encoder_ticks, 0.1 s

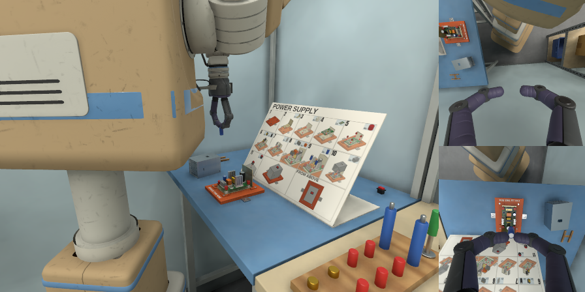R joints 127 29 -118 135 -63 15 159, 287 -222 213, 2 -2 -100, 85 53 1, 6, tips 0 -12 130, 0 10 130. L joints 148 17 -95 109 -83 56 123, 264 139 427, 0 0 -100, -51 86 0, 25, tips 0 21 130, 0 -20 130. Torso joints 588. Base. Camera -399 -294 350, 96 11 -27, 11 -99 -3
3492,2383,704,3588,1330,2217,3862,6,0,-12,130,0,10,130,3734,2243,970,3286,1100,2687,3450,25,0,21,130,0,-20,130,588,0,0,2048

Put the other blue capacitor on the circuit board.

3385,2373,648,3602,1360,2076,3861,0,0,-8,127,0,3,127,3731,2244,971,3289,1102,2685,3454,24,0,22,130,0,-21,131,589,0,0,2048
